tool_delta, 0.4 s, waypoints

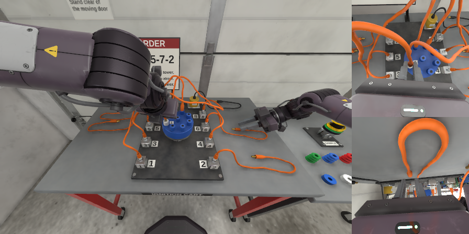R 316 417 381, -83 56 8, -10 0 -99, 24. L -41 291 319, 10 83 55, 98 0 -18, 13. Base. Head 0 43. Camera 442, 0 69 73, 100 0 0

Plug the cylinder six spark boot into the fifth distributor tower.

R517500513500500500500 L495500508500498501487 B500500500 E500500
